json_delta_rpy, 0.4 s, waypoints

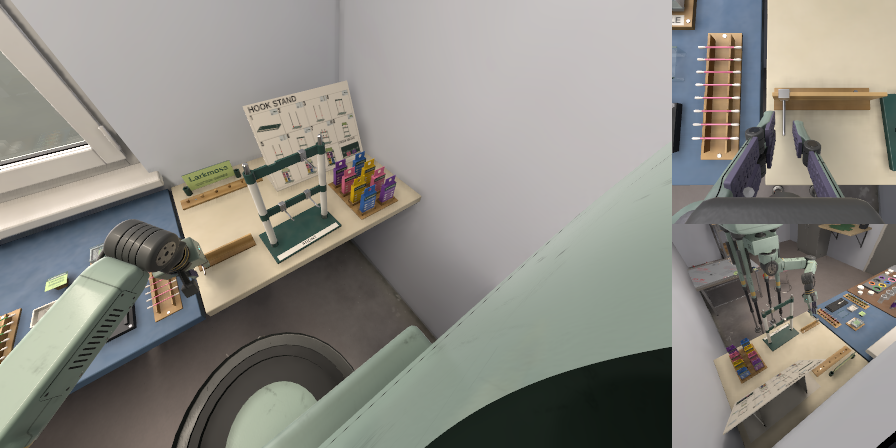R 655 99 69, 41 -1 -91, -1 -100 0, 22. Base. Camera 219 -42 590, 53 -35 -77, -56 -83 0

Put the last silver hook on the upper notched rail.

{"arm": {"position": {"x": 15.3, "y": -0.8, "z": -35.3}, "rotation": {"roll": 0.0, "pitch": 0.7, "yaw": 0.3}, "grip": 0.12}}
